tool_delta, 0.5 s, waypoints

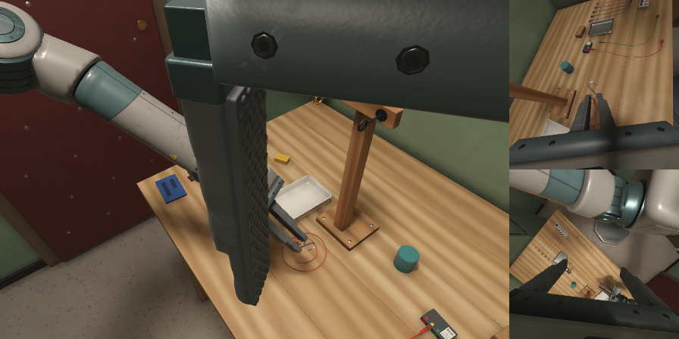R 58 152 61, 0 100 0, -95 0 32, 128. L 60 586 388, 60 79 -13, -52 26 -81, 17. Camera 1520, -3 69 72, 100 5 0

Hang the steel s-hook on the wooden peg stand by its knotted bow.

R500499500500500500500 L532469467525532470483
